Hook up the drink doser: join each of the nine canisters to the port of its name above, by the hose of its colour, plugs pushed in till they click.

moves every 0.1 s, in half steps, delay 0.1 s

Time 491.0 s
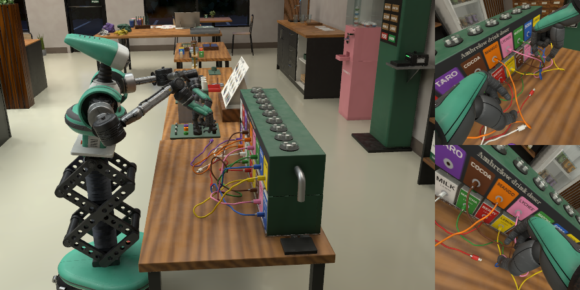C521 R485654695501600500600499496013t515527624i515567626m506543574r490540566l478539559e402632639 L480657743480588457413504549009t515471624i515437626m507456574r490460566l479461559e429632849

L538604511t500496500i501506500e500546497
L538616511t500496500i501506500e499548494
L533620507t500496500i501506500e499552492
L522624502t500496500i501506500e499556489
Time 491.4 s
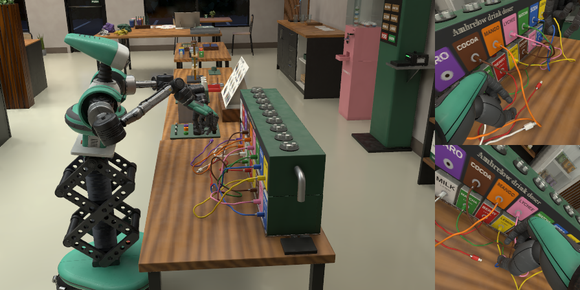C521 R485654695501600500600499496013t515527624i515567626m506543574r490540566l478539559e402632639 L488683745479588458413503549000t515466624i517445626m507456574r490460566l479461559e429642848

L510618498t499496500i500505499
L497600495t499496500i500504499
L486578491t500495500
L488542493t500495500
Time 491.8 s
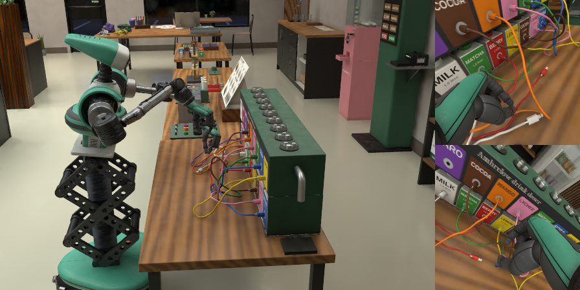C521 R485654695501600500600499496013t515527624i515567626m506543574r490540566l478539559e402632639 L487702743480588457413503549000t515461625i517448625m507456574r490460566l479461559e428652846

Lt500495500
L500500500t501494498i501506498
Lt501495498m500500497r500500498l500499498
Lr500500497l500500498
Lt501497499i501504499r500500498
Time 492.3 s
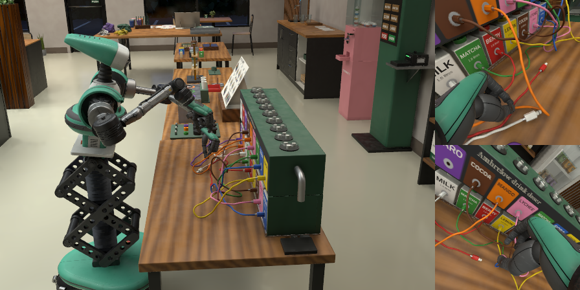C521 R485654695501600500600499496013t515527624i515567626m506543574r490540566l478539559e402632639 L486703743480588457413504549000t515460624i517449625m507456573r490459565l479461558e428653846

Lt500503500i499496501m500500501r499500500
Lt500510500i499488500m500500503r500500502l500500502
Lt500512500i498485500r500500502
L500500500r500500502
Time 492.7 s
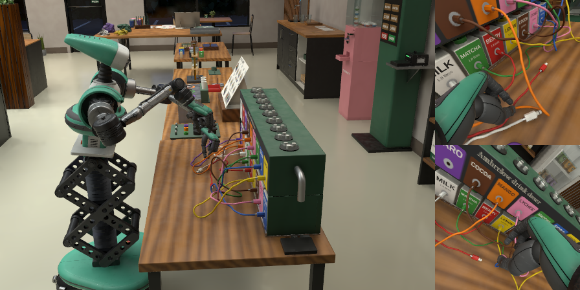C521 R485654695501600500600499496013t515527624i515567626m506543574r490540566l478539559e402632639 L486703743480588457413504549007t515469625i515438626m507456574r490460565l478461559e428653846

hold
hold
Lt500501500
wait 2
L488506495500498500500
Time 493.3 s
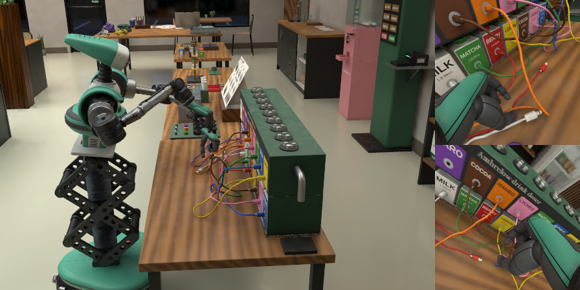C521 R485654695501600500600499496013t515527624i515567626m506543574r490540566l478539559e402632639 L486703743480588457413504549013t515473624i515434626m507456574r490460566l478461560e428653846

L469520484500496500500
L455536479500494500500
L458546478
L472548487e495520493
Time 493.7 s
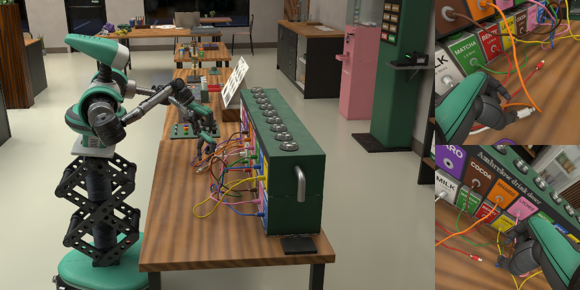C521 R485654695501600500600499496013t515527624i515567626m506543574r490540566l478539559e402632639 L479709740481588457411504546013t515473624i515434626m507456574r490460566l478461560e427656846

L487540494500498500500
L497530500
L500524500
L500514500
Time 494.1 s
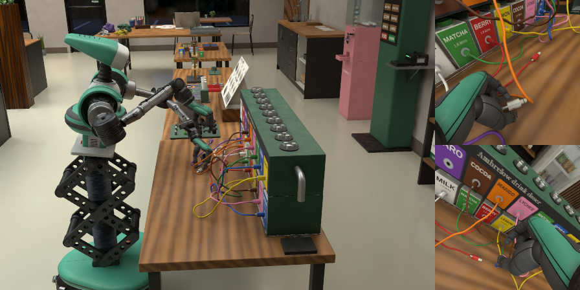C521 R485654695501600500600499496013t515527624i515567626m506543574r490540566l478539559e402632639 L478715739481588457411504545013t515473624i515434626m507456574r490460566l478461560e426659845

hold
hold
L500504500t499497500i500504500
Lt500495500i501506500
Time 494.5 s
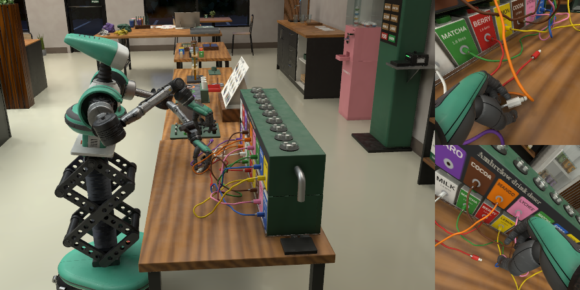C521 R485654695501600500600499496013t515527624i515567626m506543574r490540566l478539559e402632639 L478716739482588457411504545012t516472624i515434626m507456574r490460566l478461560e426659845

Li501506500
Lt500495500i501507500
Lt499495500i501506500
Lt499499499i500502499
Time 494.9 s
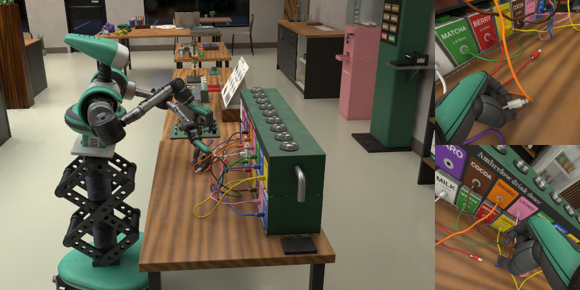C521 R485654695501600500600499496013t515527624i515567626m506543574r490540566l478539559e402632639 L478716739481588457411504545006t516469625i516440626m507456574r490460566l478461560e426659845

Lt500488496i502512495m500500499r500500499l501500499
Lt501476491i504523490m500500497r500500497l501500497
Lt502468486i505529485
Lm500500497r500500497
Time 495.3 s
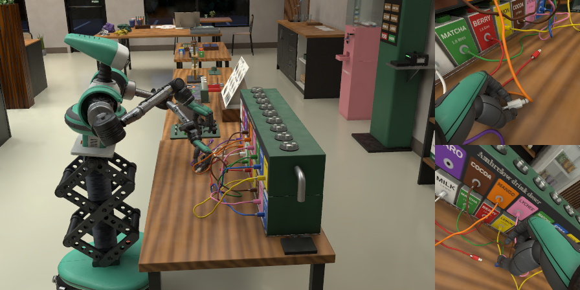C521 R485654695501600500600499496013t515527624i515567626m506543574r490540566l478539559e402632639 L478716739481588457411503545003t517468624i516443625m507456572r490460563l479461557e426659845

Lm500500497r500500497l501500497
Lt502470487i505528486m500500497
Lm500500497r500500497
Lm500500497r500499497l500500498
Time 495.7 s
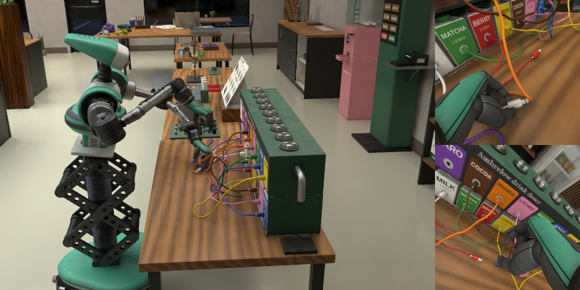C521 R485654695501600500600499496013t515527624i515567626m506543574r490540566l478539559e402632639 L478717739481588457411504545003t517467624i516442625m507456568r490460561l479461555e426659845

hold
Lm500500497r500499497l500499498
hold
Lm500500497r500499498
L499488502
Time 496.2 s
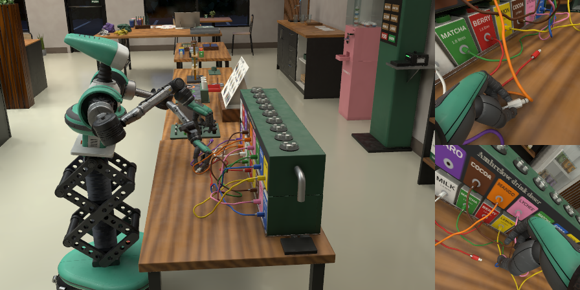C521 R485654695501600500600499496013t515527624i515567626m506543574r490540566l478539559e402632639 L478717739481588457411504545003t517467624i516442625m507456565r490459557l479460552e426659845

L496462507m500499498r499499499l500499499
L487436525500486503500t502473489i505525488r499499499
L473426548502464504500t501481494i503518493
L465426564502446507500t501485495i503514495r500499499l500499499e470486561
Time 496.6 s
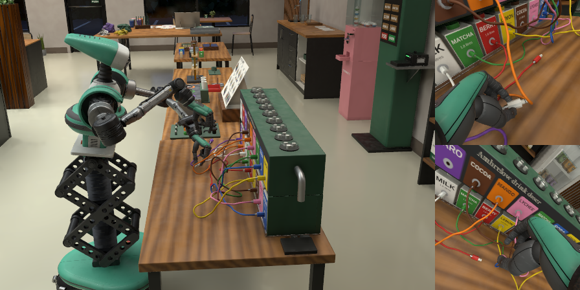C521 R485654695501600500600499496013t515527624i515567626m506543574r490540566l478539559e402632639 L474705745487588455405502531004t516468624i516442625m507455563r490458556l478459551e424657851

L468428570499438507500t501482494i503518493e472486552
L475432568499434507500t502478492i504521491e478486539
L483434564499434507500t502475490i504524489e488486524
L490432559498436509500t503472489i505526488e498482512
